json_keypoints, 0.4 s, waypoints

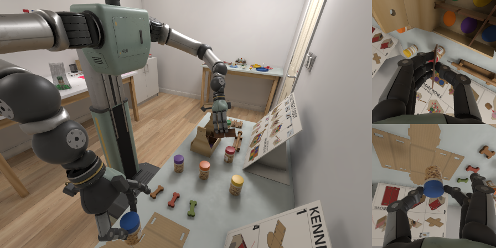R 521 -520 172, 32 11 -94, -35 94 0, 38, tips 0 -30 145, 23 79 145, 0 26 146, -23 79 145. L 600 29 128, 34 -53 -78, 2 83 -56, 0, tips 0 8 143, 23 -6 146, 0 -6 145, -23 -6 146. Base. Camera 732 -660 566, -37 78 -51, 90 44 2
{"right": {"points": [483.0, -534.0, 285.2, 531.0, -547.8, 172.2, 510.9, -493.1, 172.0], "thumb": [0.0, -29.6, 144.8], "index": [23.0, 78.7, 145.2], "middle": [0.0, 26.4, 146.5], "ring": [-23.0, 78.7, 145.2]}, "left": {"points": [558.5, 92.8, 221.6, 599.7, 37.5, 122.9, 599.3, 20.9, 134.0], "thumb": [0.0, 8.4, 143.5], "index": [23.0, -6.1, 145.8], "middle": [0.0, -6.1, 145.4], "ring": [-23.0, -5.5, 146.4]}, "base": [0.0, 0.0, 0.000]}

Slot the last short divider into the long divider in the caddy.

{"right": {"points": [483.7, -535.1, 284.0, 529.1, -542.0, 171.0, 514.0, -501.2, 170.9], "thumb": [0.0, -22.5, 143.0], "index": [23.0, 79.3, 144.6], "middle": [0.0, 15.1, 143.5], "ring": [-23.0, 79.3, 144.6]}, "left": {"points": [520.0, 47.7, 222.8, 520.0, 34.2, 103.1, 519.1, 14.6, 107.0], "thumb": [0.0, -18.1, 126.4], "index": [23.0, 8.5, 138.3], "middle": [0.0, 7.6, 138.8], "ring": [-23.0, 11.1, 138.3]}, "base": [0.0, -0.1, 0.000]}
